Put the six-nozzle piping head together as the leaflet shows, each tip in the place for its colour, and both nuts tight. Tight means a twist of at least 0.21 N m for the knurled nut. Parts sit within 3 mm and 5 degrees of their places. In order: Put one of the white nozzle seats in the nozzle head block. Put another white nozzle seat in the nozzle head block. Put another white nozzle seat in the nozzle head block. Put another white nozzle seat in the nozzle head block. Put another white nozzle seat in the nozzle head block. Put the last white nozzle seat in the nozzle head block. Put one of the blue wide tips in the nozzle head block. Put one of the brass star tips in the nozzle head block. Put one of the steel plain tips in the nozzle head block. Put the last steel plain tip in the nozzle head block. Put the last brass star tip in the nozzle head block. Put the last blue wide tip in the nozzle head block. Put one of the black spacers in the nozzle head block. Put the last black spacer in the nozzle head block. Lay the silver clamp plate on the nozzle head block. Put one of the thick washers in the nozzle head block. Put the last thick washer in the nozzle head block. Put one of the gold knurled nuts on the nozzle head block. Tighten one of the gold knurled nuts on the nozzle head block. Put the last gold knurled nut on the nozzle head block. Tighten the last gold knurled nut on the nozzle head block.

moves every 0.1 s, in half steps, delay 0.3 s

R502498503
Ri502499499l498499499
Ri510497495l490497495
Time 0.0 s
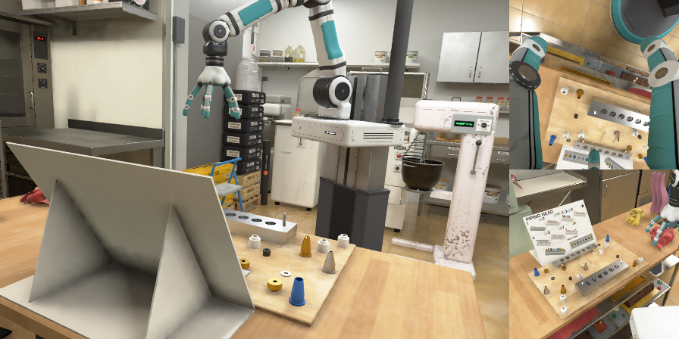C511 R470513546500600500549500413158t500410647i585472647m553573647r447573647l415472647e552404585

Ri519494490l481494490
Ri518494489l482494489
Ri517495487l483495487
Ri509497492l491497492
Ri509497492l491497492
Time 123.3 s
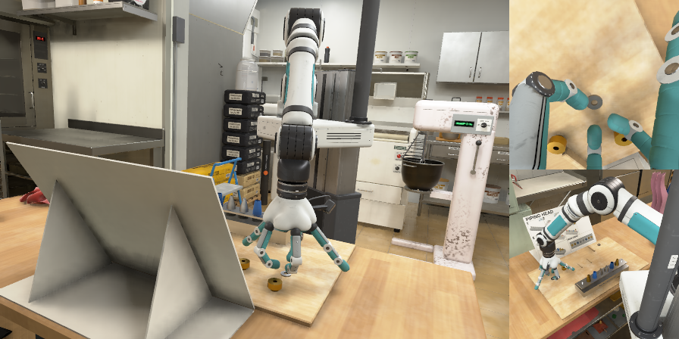C511 R524583418500600500455500410033t500476633i611464631m514520633r486520633l389464631e533453496

R500510503t500505500m497496500r503496500
R502506503m497496500r503496500
Rt500505500i502499498m497496500r503496500
Rt500504500m497496500r503496500
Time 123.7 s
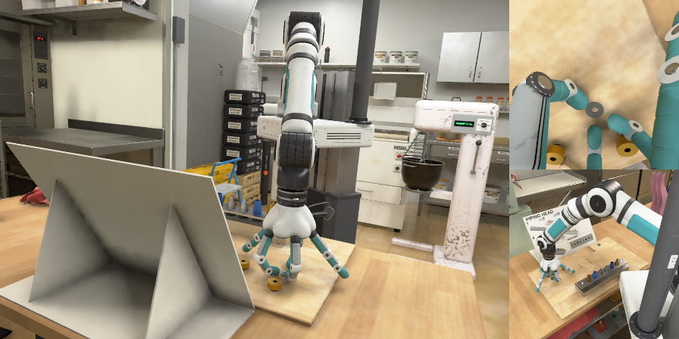C511 R524587419500600500455500410032t500476633i611464631m514520633r486520633l389464631e533456495

R500498503t500505500m497496500r503496500
Rt500505500m497495500r503496500
Rt500499500m500499500r503496500
Rt500502498m499498498r501498498l499500499
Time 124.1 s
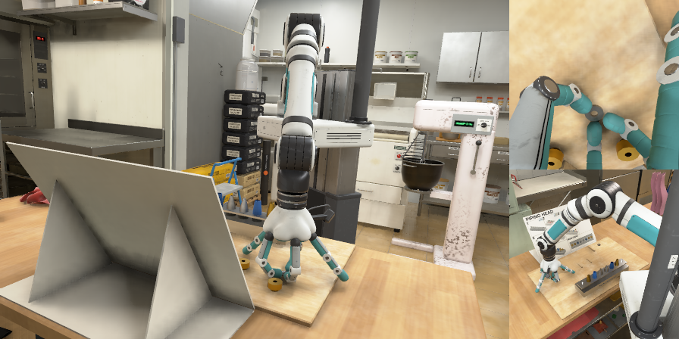C511 R525588419500600500455500410020t500483633i611464631m510515633r490515633l389464631e533457494

Rt500504496i499500500m498497496r501497497l501500500
Rt500505497i498500502m498497497l502501502
Ri498501502m498497498l502500501
Rt500505497i498501501r502497498l501500501
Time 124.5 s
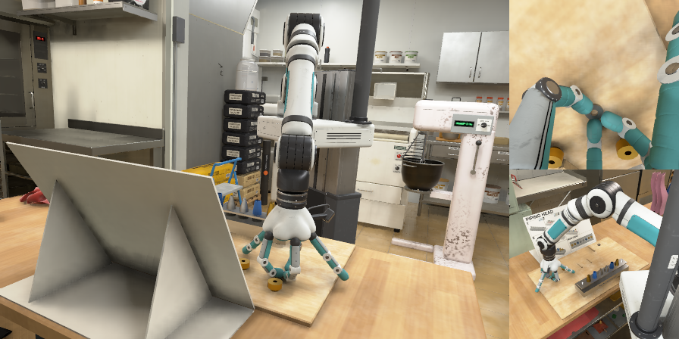C511 R524588418500600500455500410015t500484633i611464631m510513633r492512633l389464631e533457494

R501496504i497501502m497496497r502497497l502501501
R502490503t500506496i497501503m497495497r503496497l502501502
R501482502i494502505l503501502
R500478503t500507495m497494496r503495496l505502504
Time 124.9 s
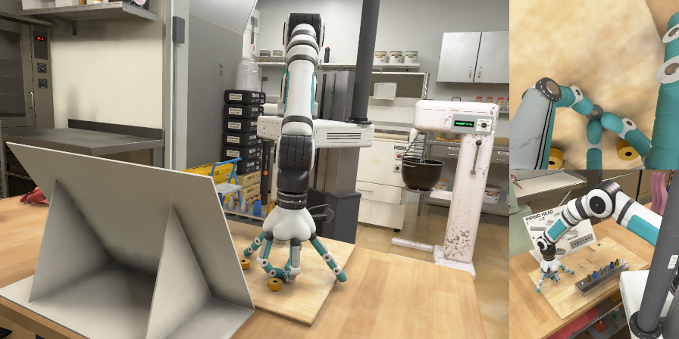C511 R524588419500600500456500410016t500484633i607465634m509513633r491512633l393465634e533457494

R500484503i496501503r504495496l504501503
Rt500508494m496494495r504494495
Rt500509494m496493495l499500499
Ri498501501
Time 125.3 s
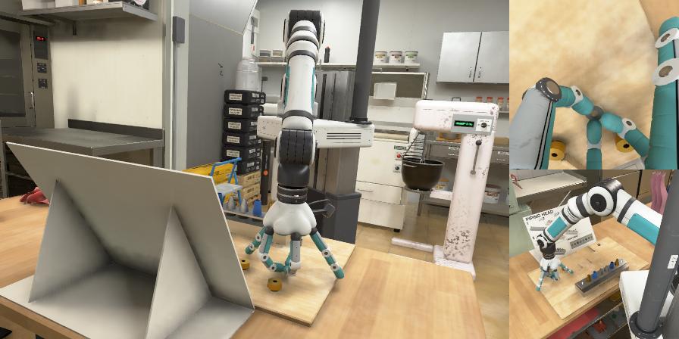C511 R524585419500600500455500410015t500484633i601467639m509513633r491512633l399467639e533455495

R501496504l499500500
R502480516i497501502
R502462529t500509493i496501503
R503446548l501500500
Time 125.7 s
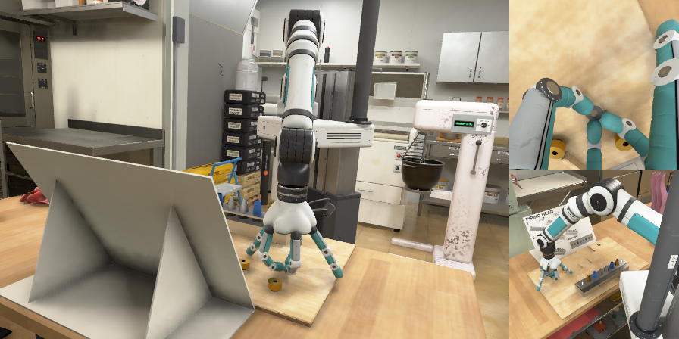C511 R524585419500600500455500410015t500484633i599468640m509513633r491512633l402469641e533454495

R505438566i499500500l503500501
R505434576i503499498l504501502
R505434581l505502503
R506440585l505502503
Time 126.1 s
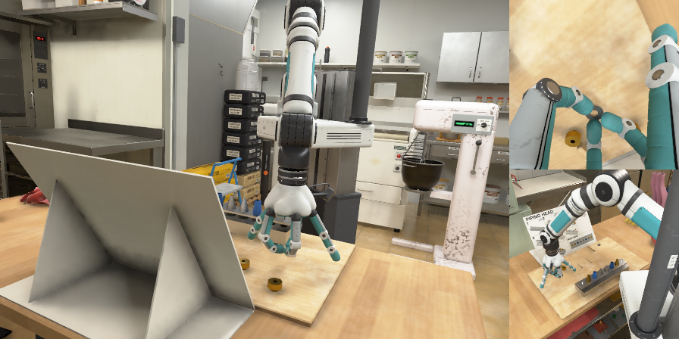C511 R525576426500600500456500410015t500484633i596469642m509513633r491512633l402468641e533445500

R506446588
R505456594502500499500
R505470594
R505506584
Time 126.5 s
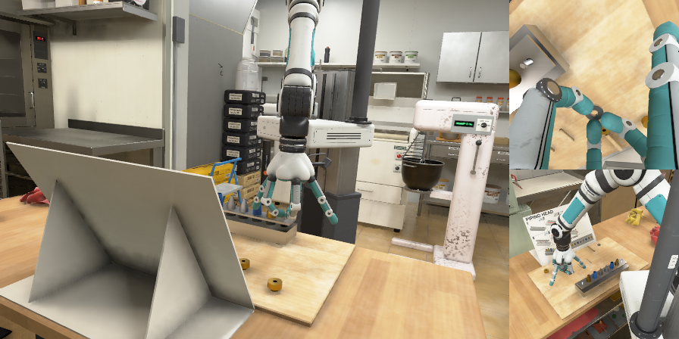C511 R526563444500600499456499410015t500485633i599468641m509513633r491512633l407470644e534427513

R503538568
R503550540
R501544514
R501524504
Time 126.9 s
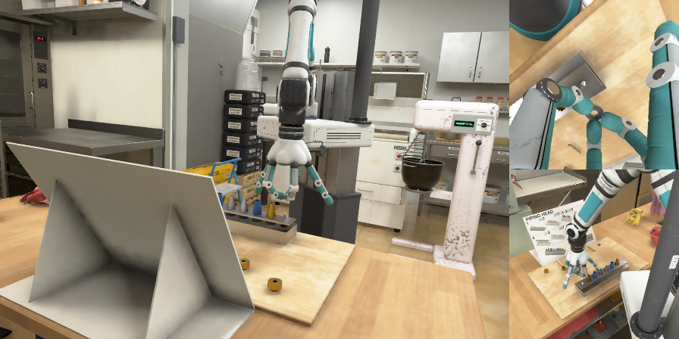C511 R527560463500600499456499410015t500485633i599468641m509513633r491512633l408470644e535417525

hold
hold
R500498503
hold
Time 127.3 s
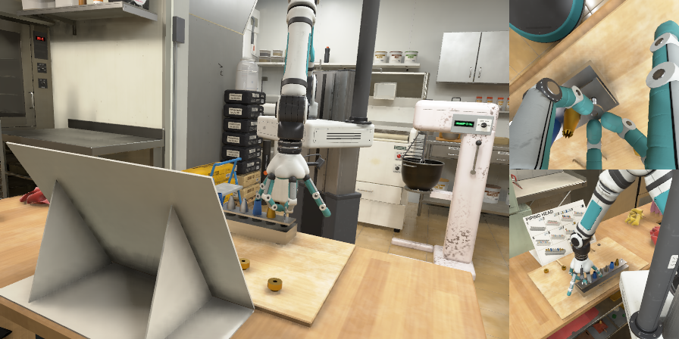C511 R527568466500600500456500410015t500485633i599468641m509513633r491512633l408470644e534420521

R498502501
R498504501
R500506503
R502508503
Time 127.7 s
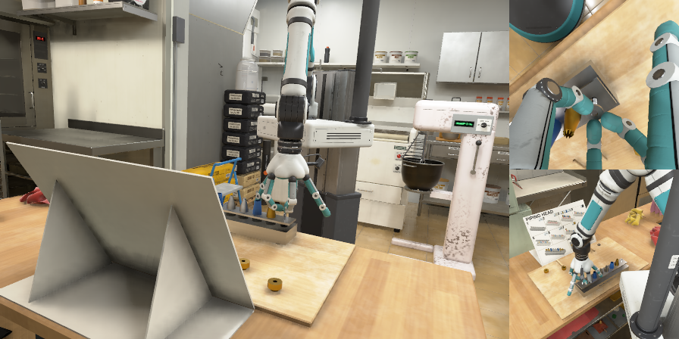C511 R527568466500600500456500410015t500485633i599468641m509513633r491512633l408470644e534420521

R501506502
R500504503
R500502503
Rt500509492m497493496r505495495l501500500
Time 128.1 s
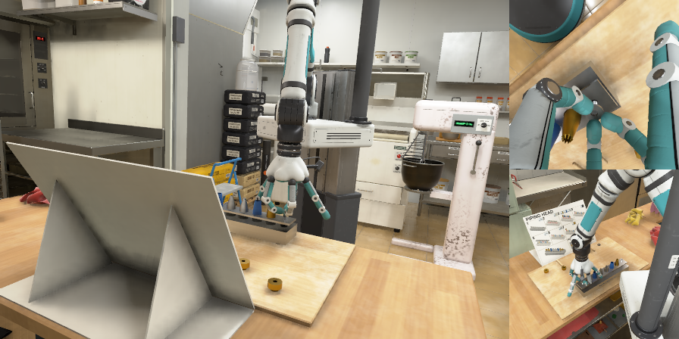C511 R527570466500600500456500410015t500485633i599468641m509513633r491512633l408470644e534421520

hold
Rl502500500
hold
hold
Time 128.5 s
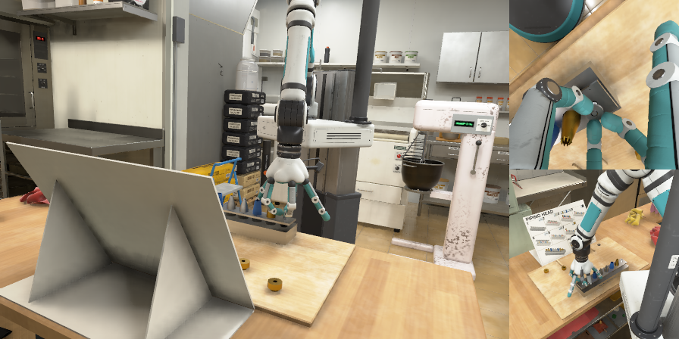C511 R527571466500600500456500410015t500485633i599468641m509513633r491513633l409470644e534421519

R500506503
R500512503
R500514503
R501512502
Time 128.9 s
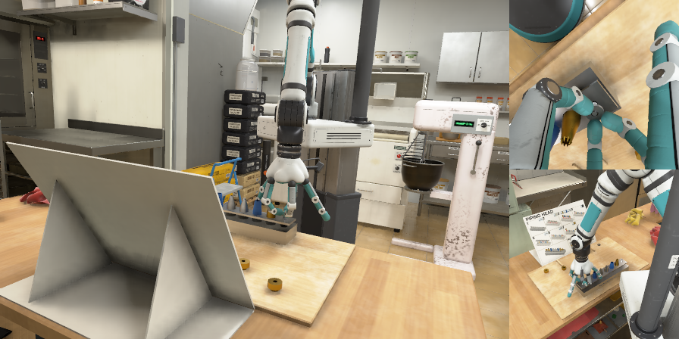C511 R527571466500600500456500410016t500485633i599468641m510514633r492513633l411471645e534421519

hold
hold
R500500503
hold
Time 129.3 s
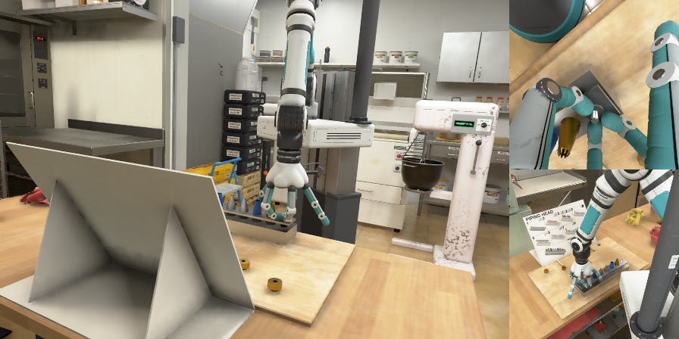C511 R527574466500600500455500411016t500485632i599468641m510514633r492513633l410469644e534423517

hold
hold
Rt500508494m496493495r504494496l501502501
R500498503t500504497m498496497r502497498l500501500
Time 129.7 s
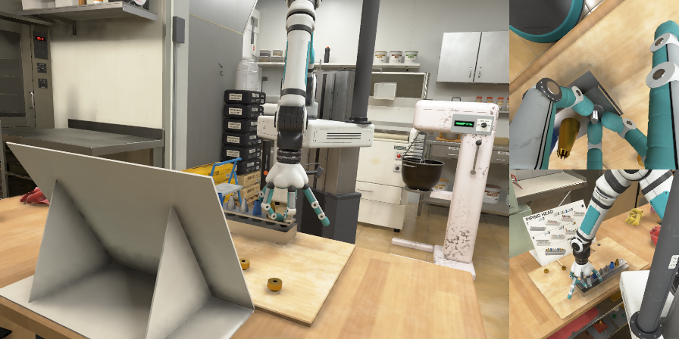C511 R527574466500600500455500411016t500485632i599468641m510514633r492513633l410469644e534423517

Rt500499500m500499500r500500499l500500499
Rm500501500r500501500l500500499
Rt500499500m501501500r499501500l499500500
Rt500499500m501502500r499502500l501501501
R500494503t500498500m502502500r498502500l500501500
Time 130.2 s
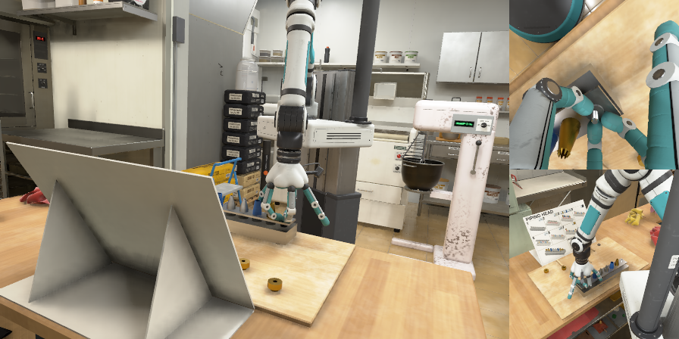C511 R527574466500600500455500411016t500485632i599468641m510514633r492513633l411469644e534423517

R498474501t500495500i502499498m503504500r497504500l497500499
R493452500t500493500i506498496m504505499r495505500l488498494
R468440497500496500500t500494500i509497493l481495489
R437440489500494500500i508498494
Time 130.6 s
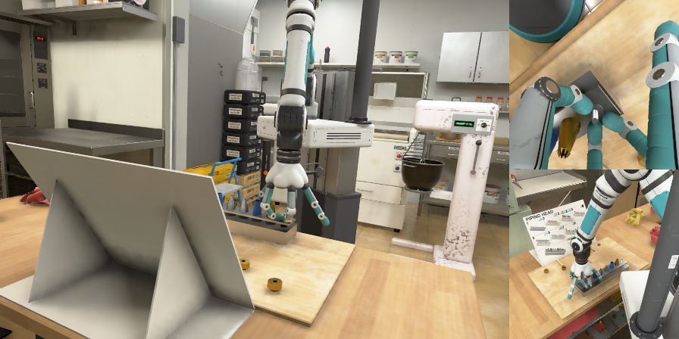C511 R527574466500600500455500410019t500483632i599468641m511515633r491515633l411469644e534423517

R412458483500492500500i510497491l489497492
R401480481500490500500i507498494
R396496481500490500500i507498494l497499497
R396504481501490502500i506498494l498500498
